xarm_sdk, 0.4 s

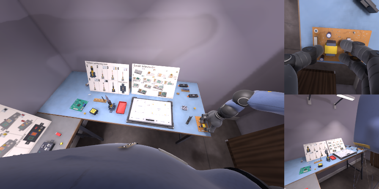R 481 -414 817, -1 0 -100, 99 15 -1, 31, tips 0 -28 177, 15 26 178, -15 26 178. Base. Head 14 54. Camera 126 9 1577, 56 14 -81, 24 -97 -1
arm.set_servo_cartesian([480.9, -414.0, 817.2, -179.4, 0.0, 98.6])
arm.set_gripper_position(175)
arm.move_thumb(0.0, -27.8, 176.6)
arm.move_index(15.2, 26.0, 178.0)
arm.move_middle(-15.2, 26.0, 178.0)
base.move(0.0, 0.0, 0.0)
head.move(13.9, 54.3)

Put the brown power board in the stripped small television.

arm.set_servo_cartesian([480.5, -414.3, 808.7, -179.6, -0.1, 98.6])
arm.move_thumb(0.0, -27.8, 176.7)
arm.move_index(15.2, 25.4, 178.3)
arm.move_middle(-15.2, 25.5, 178.3)
